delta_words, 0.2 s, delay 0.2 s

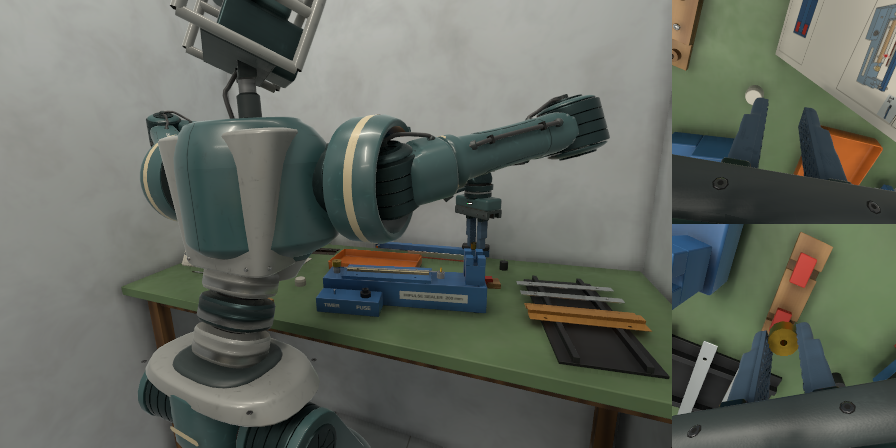R 347 270 850, 1 100 0, -36 0 93, 22. L -171 203 980, -1 100 0, 36 0 93, 28. Base. Camera 391, -1 23 97, 100 6 0

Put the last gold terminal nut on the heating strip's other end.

R left 83 up 49 near 62 tipnear 1 ccw 38 close 22 L right 0
